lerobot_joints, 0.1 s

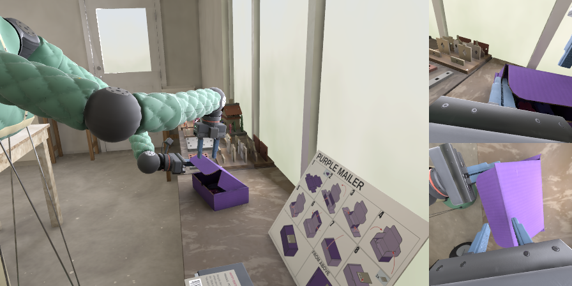R joints 70 15 -86 81 78 -91 -44, 780 98 180, -15 -3 -99, 92 35 -15, 48. L joints 41 42 -84 108 -34 -88 102, 745 206 111, 92 35 -18, 35 -94 -3, 2. Torso joints 867. Base. Camera 780 -998 560, 3 96 -29, 100 -4 -4
{"right_j1.pos": 70.0, "right_j2.pos": 14.6, "right_j3.pos": -85.6, "right_j4.pos": 81.5, "right_j5.pos": 78.1, "right_j6.pos": -91.0, "right_j7.pos": -43.9, "right_grip.pos": 43, "left_j1.pos": 41.2, "left_j2.pos": 41.5, "left_j3.pos": -84.2, "left_j4.pos": 108.2, "left_j5.pos": -33.6, "left_j6.pos": -88.4, "left_j7.pos": 101.9, "left_grip.pos": 2, "t1.pos": 867.2, "forward.pos": 0.0, "left.pos": 0.0, "turn_left.pos": 0.0}

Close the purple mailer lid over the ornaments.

{"right_j1.pos": 70.6, "right_j2.pos": 13.2, "right_j3.pos": -86.4, "right_j4.pos": 79.8, "right_j5.pos": 78.1, "right_j6.pos": -92.5, "right_j7.pos": -45.2, "right_grip.pos": 43, "left_j1.pos": 41.1, "left_j2.pos": 41.4, "left_j3.pos": -84.0, "left_j4.pos": 108.2, "left_j5.pos": -33.1, "left_j6.pos": -88.5, "left_j7.pos": 101.7, "left_grip.pos": 0, "t1.pos": 867.1, "forward.pos": 0.0, "left.pos": 0.0, "turn_left.pos": 0.0}
